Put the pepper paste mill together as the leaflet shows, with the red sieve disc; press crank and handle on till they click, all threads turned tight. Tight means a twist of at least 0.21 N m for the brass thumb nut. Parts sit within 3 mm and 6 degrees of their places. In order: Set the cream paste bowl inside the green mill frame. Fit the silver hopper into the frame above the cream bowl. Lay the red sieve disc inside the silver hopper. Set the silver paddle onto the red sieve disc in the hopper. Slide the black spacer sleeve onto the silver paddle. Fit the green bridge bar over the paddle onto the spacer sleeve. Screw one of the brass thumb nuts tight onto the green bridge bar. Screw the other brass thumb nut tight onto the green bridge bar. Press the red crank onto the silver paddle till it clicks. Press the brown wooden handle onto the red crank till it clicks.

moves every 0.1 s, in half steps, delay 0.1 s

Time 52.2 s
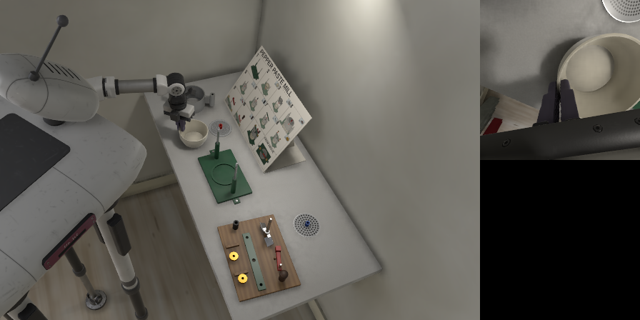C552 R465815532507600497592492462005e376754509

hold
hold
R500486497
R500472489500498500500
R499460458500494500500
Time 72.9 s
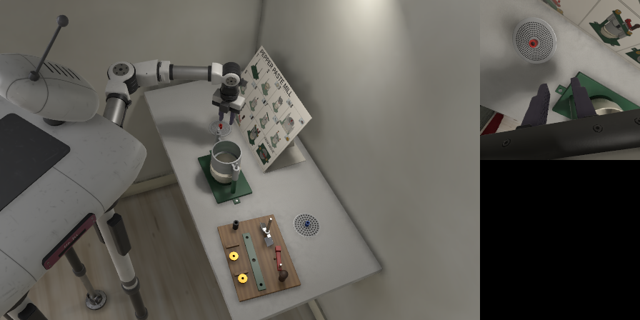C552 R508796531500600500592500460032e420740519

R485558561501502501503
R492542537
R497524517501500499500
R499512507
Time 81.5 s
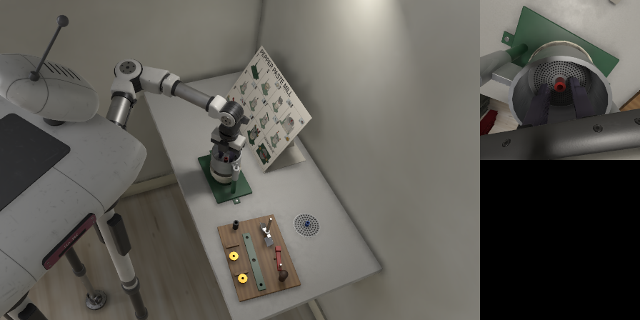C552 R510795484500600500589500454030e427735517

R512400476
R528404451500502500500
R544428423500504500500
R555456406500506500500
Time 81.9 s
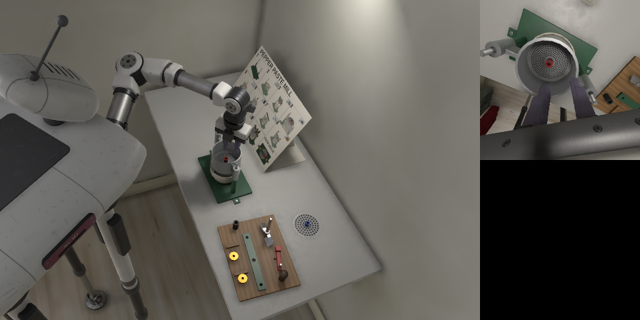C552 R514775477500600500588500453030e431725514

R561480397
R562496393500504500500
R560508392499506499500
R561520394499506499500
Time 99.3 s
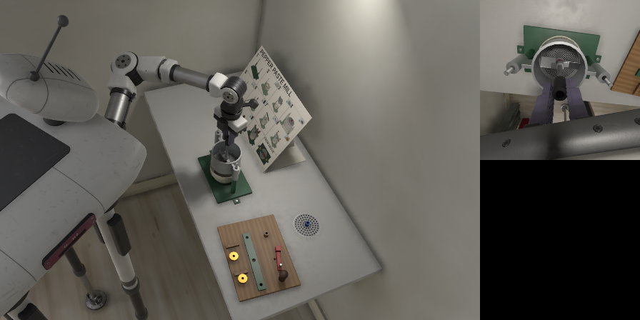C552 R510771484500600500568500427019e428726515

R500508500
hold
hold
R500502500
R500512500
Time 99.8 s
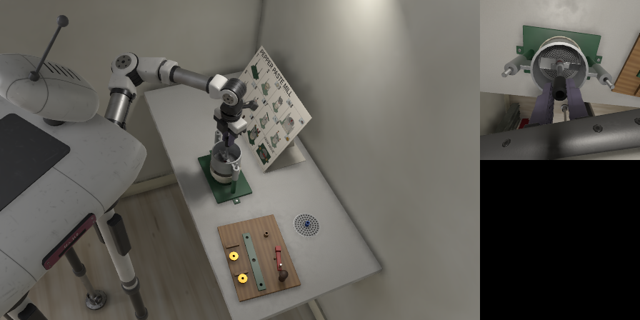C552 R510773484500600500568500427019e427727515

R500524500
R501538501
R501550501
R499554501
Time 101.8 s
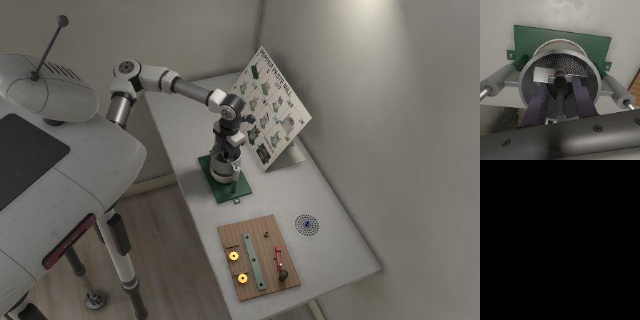C552 R510789484500600500568500426034e427735517

R500440500
R503418494500498500500
R509412467500490500500
R519424437500480500503
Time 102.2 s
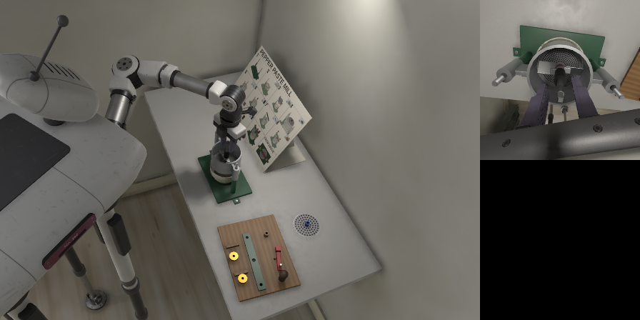C552 R510777484501600500568500427034e427729516

R525460410500472500500
R531496393500466500500
R534522388499464501500e580482472
R534532391500464500500e589508475
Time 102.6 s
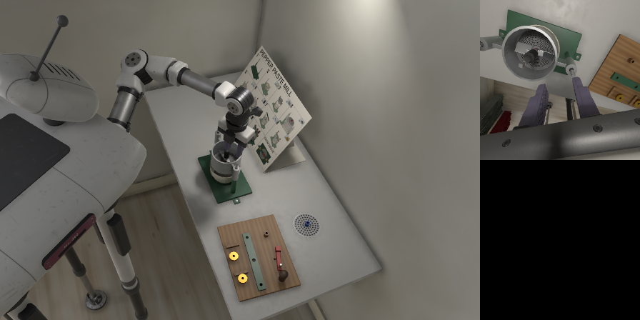C552 R516768466500600501581500442037e439719511

R532540392500464500500e590512470
R531546393500464500500
R531552396499464499500e588524460
R531556399499464499503e588540460
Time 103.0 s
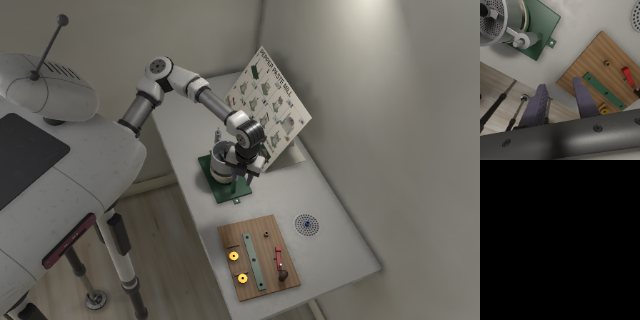C552 R523776443499600501594501466037e459719503

R530562403499462499500e584530451
R528564405500462500500
R527566403500464500500
R528566408499466499500
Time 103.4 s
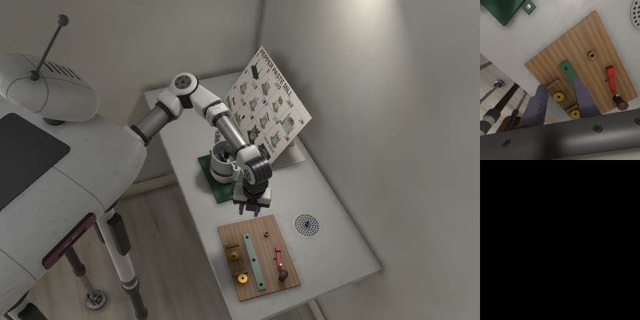C552 R530789421499600501600501493037e477726492

R526564416499468499500
R521560426499470499500
R515548447500476497500
R511534469500484497500
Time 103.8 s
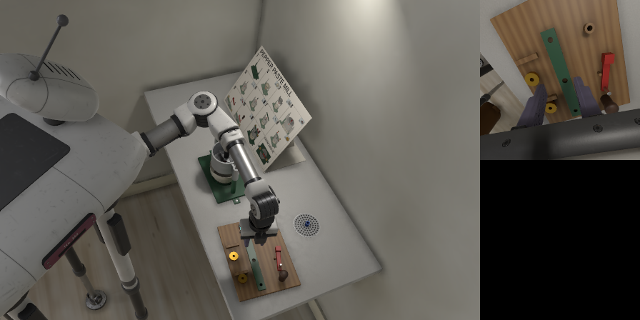C552 R535803402499600500598501518040e491731478

R505520486500492500500
R503510494
R501504499
R500502500499500499500
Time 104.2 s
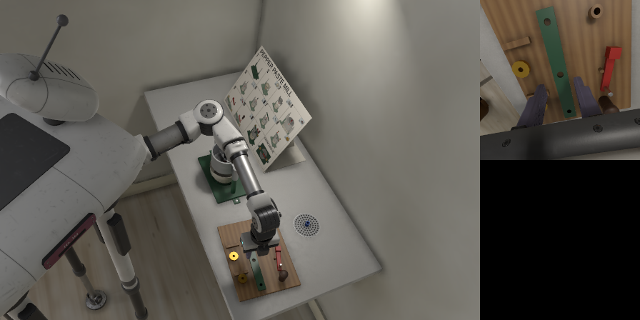C552 R537809398499600501597500525040e494734474

hold
hold
R500508500
R501522501
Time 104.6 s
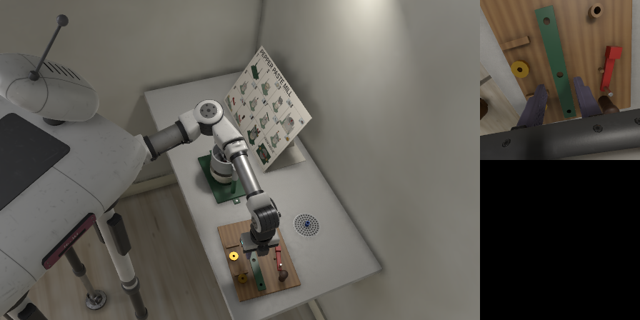C552 R537809398500600500597500525040e494734475

R501540501
R501548501
R500542500
R500530500
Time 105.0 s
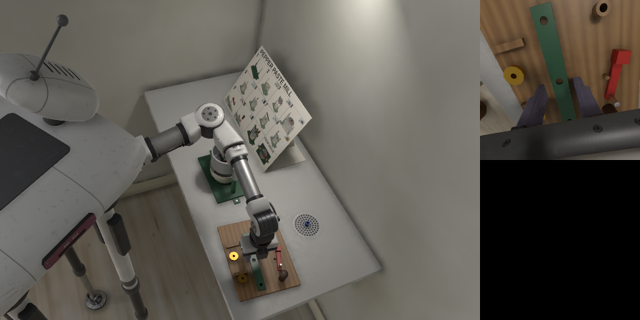C552 R537816398500600500597500525040e495738474

R500518500
R500508500
hold
hold
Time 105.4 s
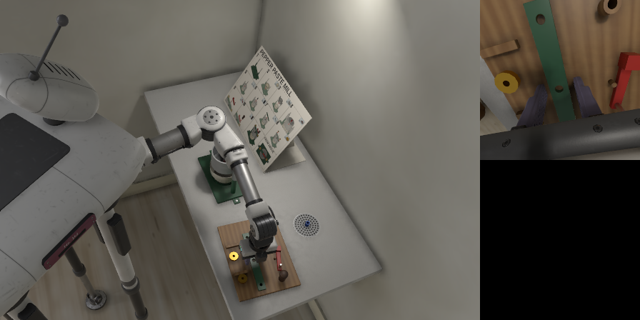C552 R537821398500600500597500525040e496740474

R500500500500500500460
hold
hold
hold
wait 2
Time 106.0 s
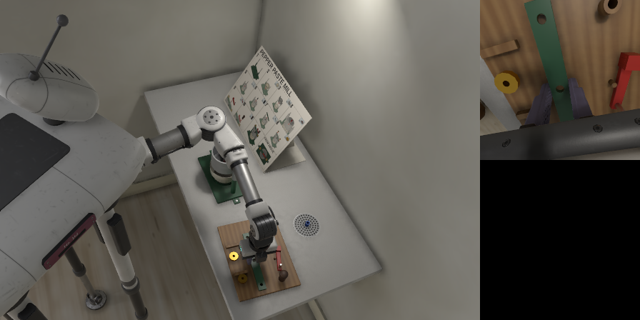C552 R537821398500600500597500525026e496740474

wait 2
R499486501
R499470507
R495444526500498500500
R489422545
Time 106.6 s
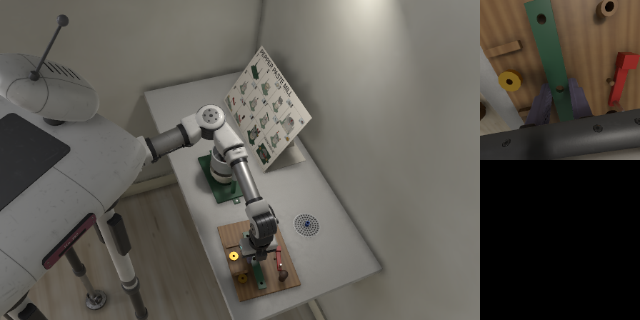C552 R537818399500600500597500525026e495738475

R484412562500496500500
R481408574
R481408580499496501500
R481408580499496501500
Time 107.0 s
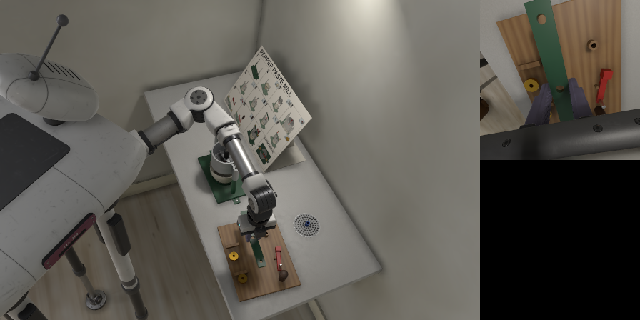C552 R534800411501600500596499528026e485728485

R480410581501494501500
R480414584e440494548
R479418588500496500500e439508549
R480426595499494501500e433496544
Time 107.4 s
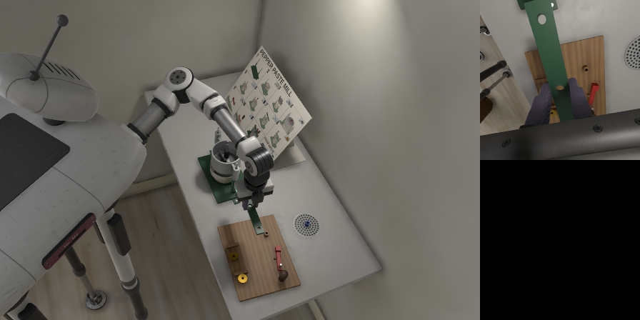C552 R529780429500600500595500531026e470722497

R478432601e429490539
R475440604501496501500e427490535
R475454609501494501500
R475468615500494500500e420490528
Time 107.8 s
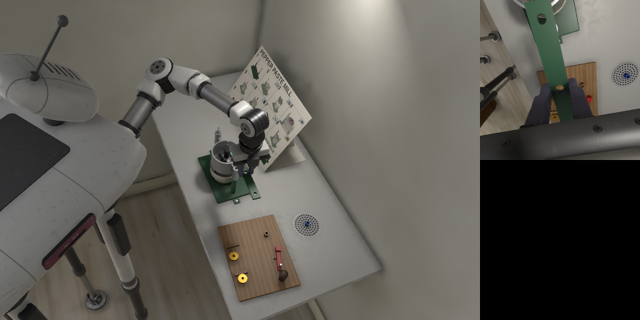C552 R524765451500600499594500534026e455721506

R472478618500496500500e421492524
R471486616500496500500
R475508606
R480528592501498501500
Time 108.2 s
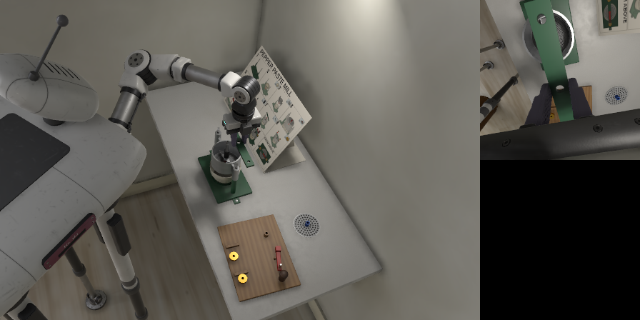C552 R518760476500600499593500538026e438720511

R485536564
R491532536
R496522516
R500512506
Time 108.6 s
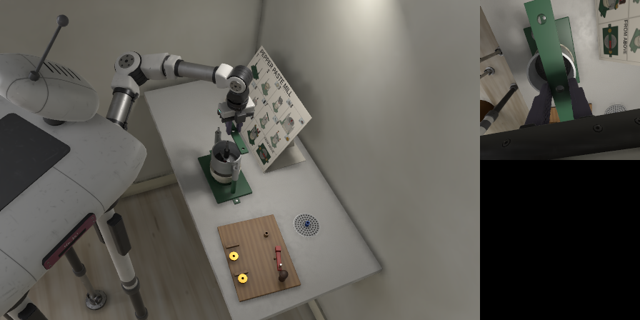C552 R514766491499600500592501539026e430726515

R501504501
hold
hold
R493500487
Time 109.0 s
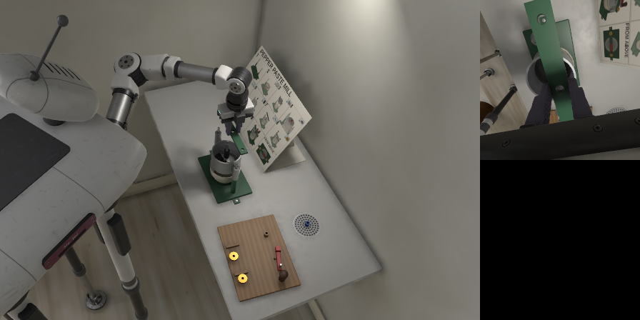C552 R514768491499600500592501539026e430726515

R485502475501498499500
R483506469
R484510471
R490512482
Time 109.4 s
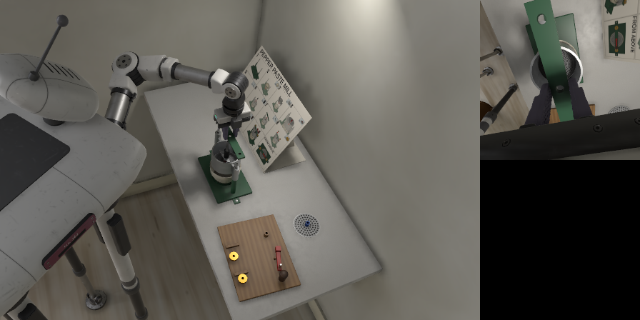C552 R511769486500600501592499539026e428726515

R496510493
hold
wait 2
R500500500
R501502499499502501500
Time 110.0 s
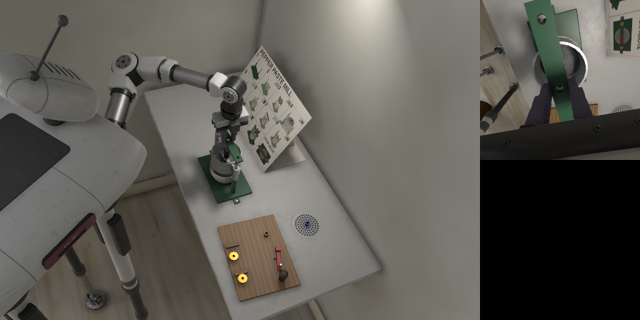C552 R510771485500600500592500539026e428727515

R501504499
R500508500
R500510500
R500510500
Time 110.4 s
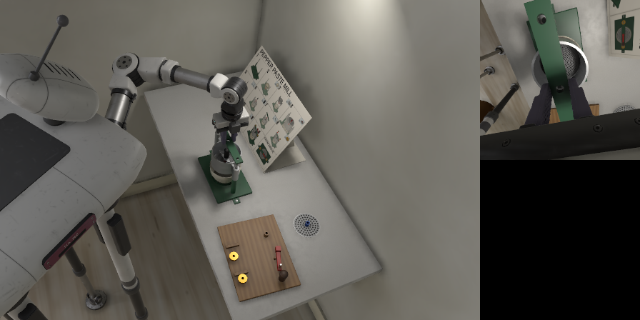C552 R510772484499600500592501539026e428727515

R500510500
R500512500
R500512500
R500510500
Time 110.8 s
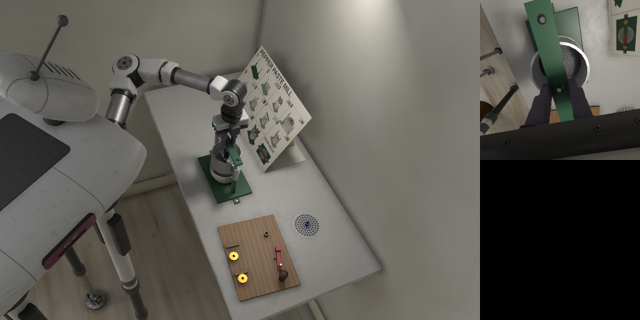C552 R510775484499600500592501539026e428729516

R500508500
R499506501
R499504501
R500506500
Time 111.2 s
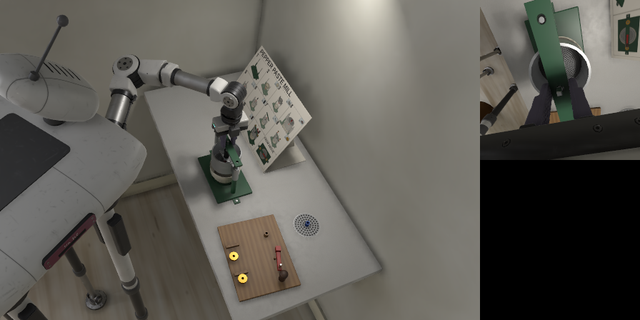C552 R510777485499600500592501539026e428730516

R500508500
R500510500
R500510500
R500512500
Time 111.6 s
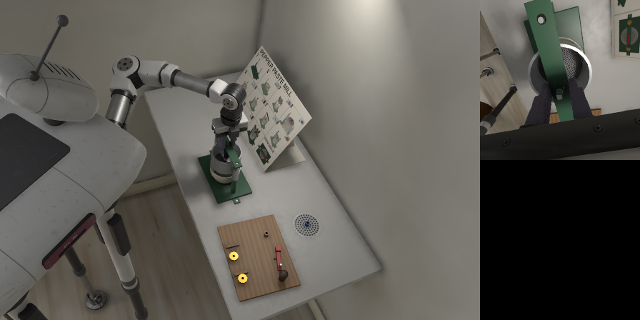C552 R510779485499600500592501539026e428730516

R500512500
R500510500
R500506500
R500504500
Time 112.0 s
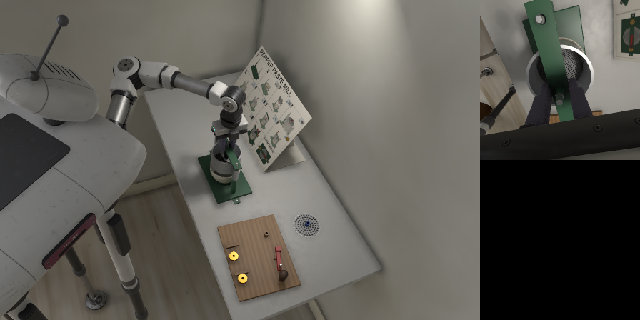C552 R510781485499600500592501539026e428732517

R500504500
R500506500
R500508500
R500512500
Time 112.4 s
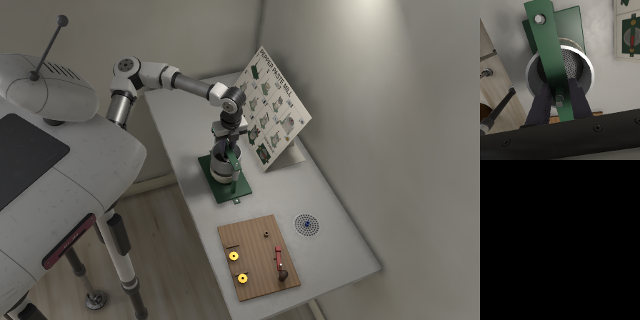C552 R510782485499600500592500539026e428732517

R500512500
R500500500500500500500
hold
hold
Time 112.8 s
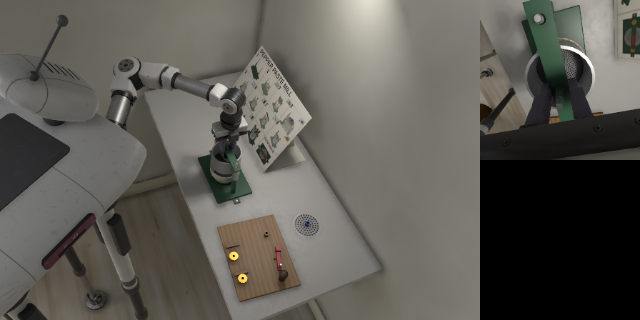C552 R510783484499600500592501539026e428732517

hold
R500498500500500500500
hold
R500500500500500500512
hold
R500500500499500499500
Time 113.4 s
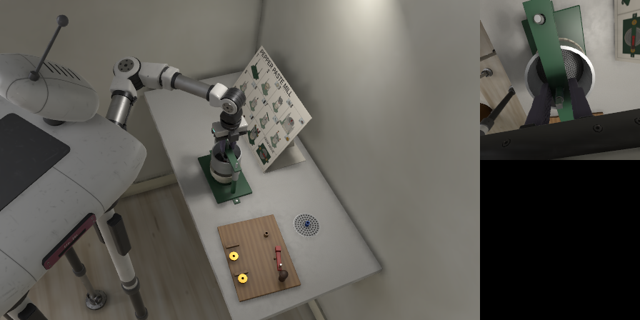C552 R510783485499600500592501539026e428732517

hold
hold
hold
R501484499
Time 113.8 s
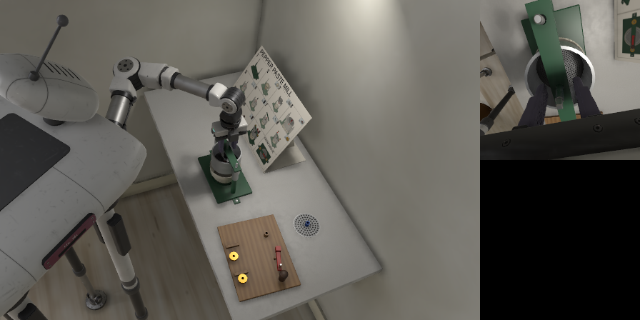C552 R510783485500600500592500539038e427733517

R500468492500494500500
R504456462500472500500
R509454428501448501503
R510462404501430501500
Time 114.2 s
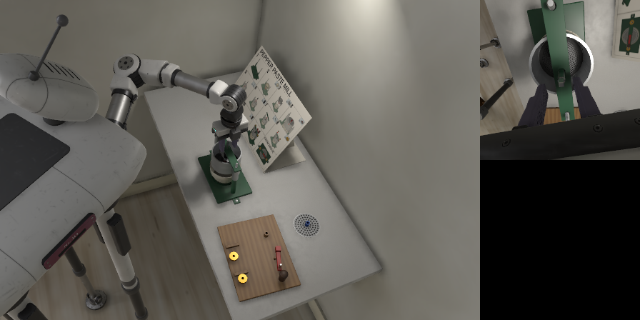C552 R511775479500600500586500552038e429728516

R511476391500420500500e550452474
R512490389500414500500e568486479
R512500392500414500500e573498479
R511514397500414500500e575506478
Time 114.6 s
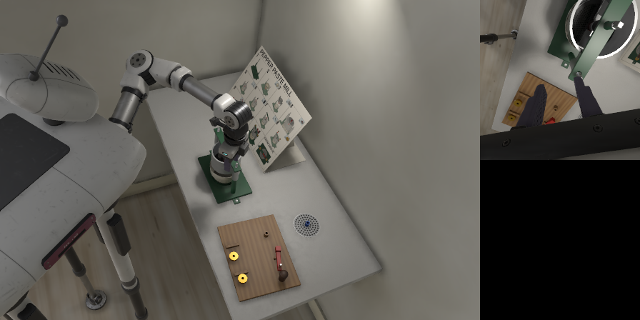C552 R514771456500600500541500591041e441719510

R510528401500414500500e572502472
R508542405500414500500e573512471
R510552409500414500503e574514466
R510564412500414500500e577530466
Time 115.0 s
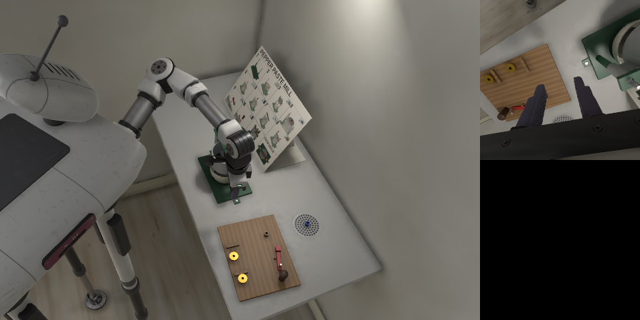C552 R516778434499600501478499598041e457720504

R510570412501414499500e576524459
R509576414500414497500e570510451
R509576416499414499500e566506447
R509574422500418500500
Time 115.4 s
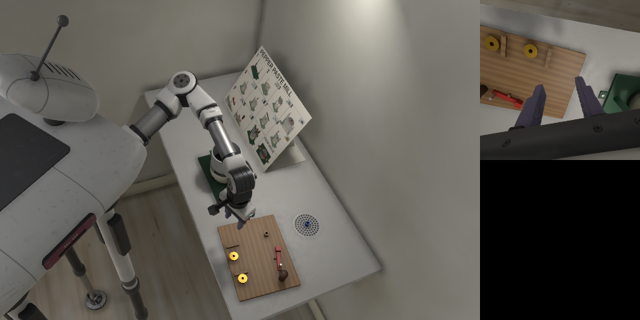C552 R518794415500600501424499565044e474724494

R507570429500424500500
R506556448500442497500
R504540467500460497500
R503522483499476499500
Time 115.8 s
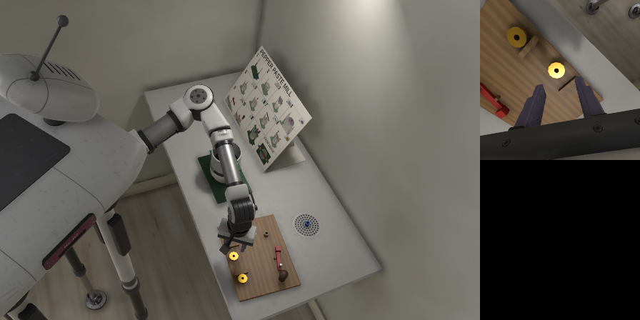C552 R519808402500600501402500521044e487726482

R501510493500490500500
R501504499500496500500
hold
hold
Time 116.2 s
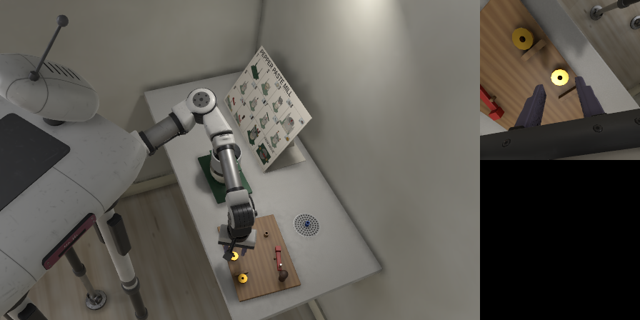C552 R520810400500600501401500513044e489727480

hold
R499516501
R499532501500502500500
R499542501
R500544500
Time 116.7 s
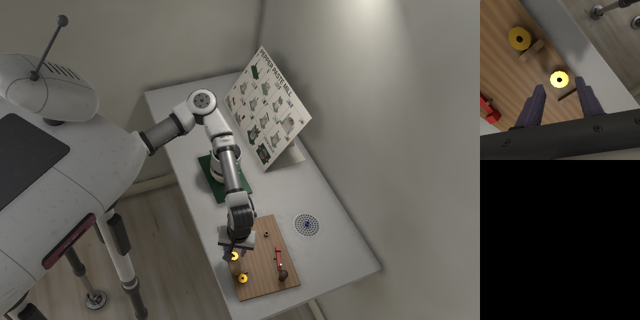C552 R520813400500600500401500513044e489729480

R500532500
R500516500
R500506500
hold
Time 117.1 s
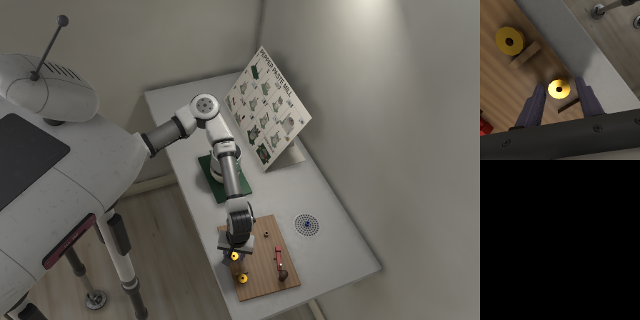C552 R520820400500600500401500514044e491732480

hold
R500500500499500499460
R500500500499500499460
R500500500500500500460
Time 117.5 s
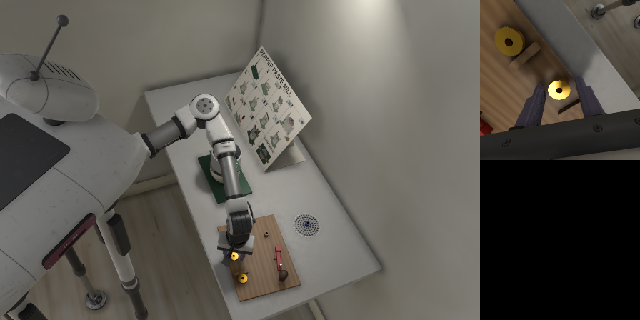C552 R520821400500600500401500514044e491733480

hold
hold
R500500500500500500471
hold
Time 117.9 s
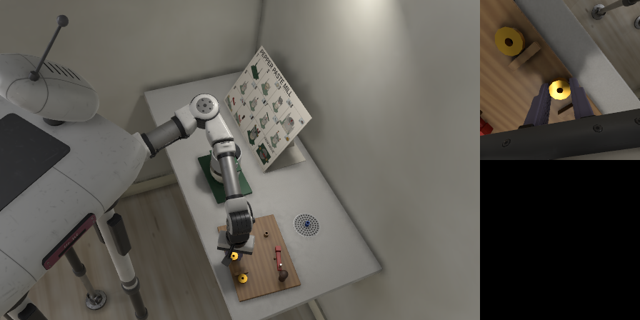C552 R520821400500600500401500514027e491733480

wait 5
R500484500
R500464503
R499436513500496500500
R495414528500490500500
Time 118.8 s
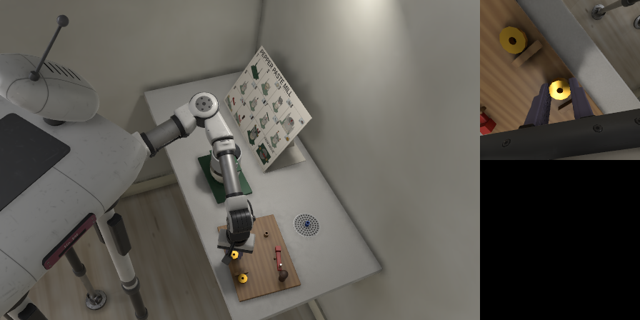C552 R520817401500600500401500514027e490731480

R491408558499482501500
R486414584499476501500e422460563
R483424598500470500500e412476571
R483430604501468501500e413504572
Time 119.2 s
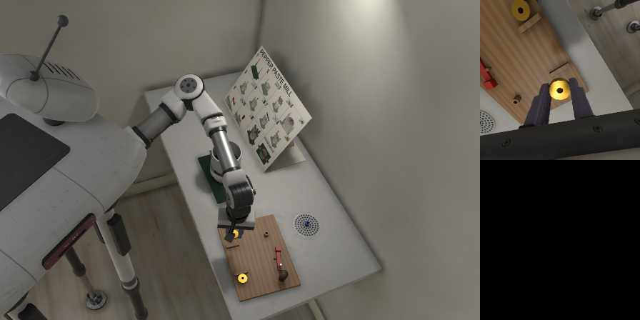C552 R518798412500600499400500501027e477721490

R482434608501468501500e408502564
R483436609501468501500
R482440611501468501500
R482444611500468500500
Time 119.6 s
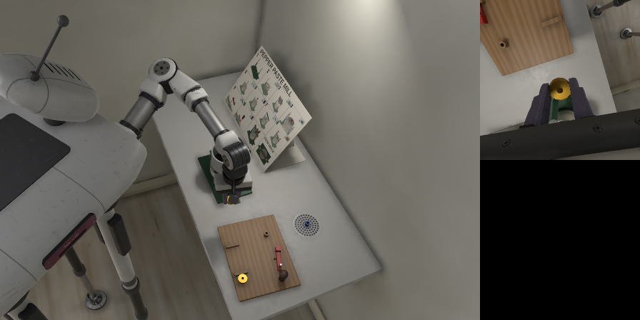C552 R514783435501600500403500477027e456719504

R482450613500466500500
R482454616500466500500e413494521
R482458619501468501500e420500517
R481464621501468501500
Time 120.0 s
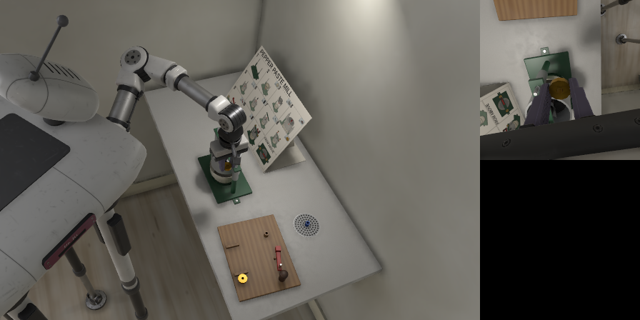C552 R509772460501600500412501453027e435716510

R481468621500468500500
R481474621500470500500
R482496613501474501500
R483518601501478501500
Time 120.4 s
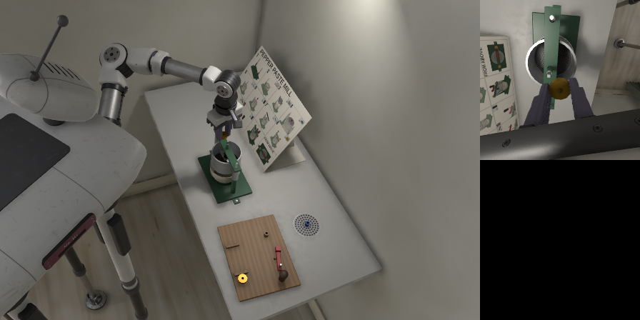C552 R505765487500600499425500433027e420716512

R488530572500486500500
R494532541
R499524518
R499512507e499512504
